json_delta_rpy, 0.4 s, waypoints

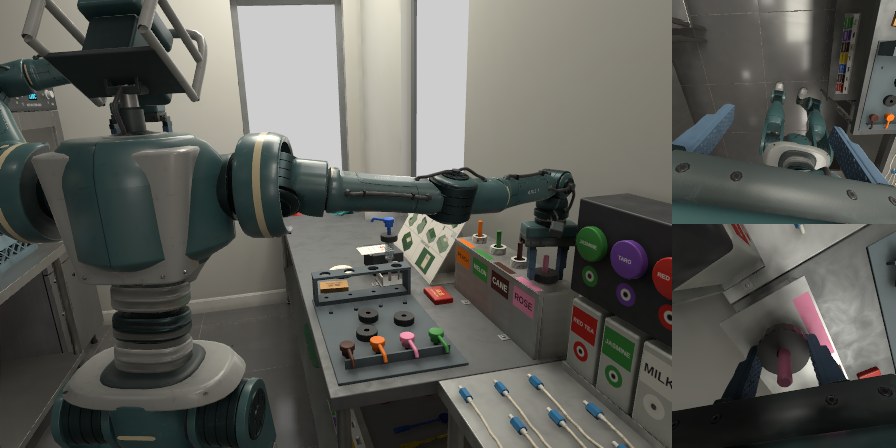R 277 -778 184, 0 1 -100, -1 100 1, 51. L 322 144 487, 0 0 -100, 0 -100 0, 110. Base. Camera -681 -393 595, 96 9 -28, 8 -100 -5

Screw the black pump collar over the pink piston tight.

{"right": {"position": {"x": -1.0, "y": 0.2, "z": 0.0}, "rotation": {"roll": 0.0, "pitch": 0.0, "yaw": -0.5}, "grip": 0.58}, "left": {"position": {"x": -0.3, "y": 0.0, "z": 0.0}}, "base": {"forward": 0.1, "left": 0.1, "turn_left": 0.0}}
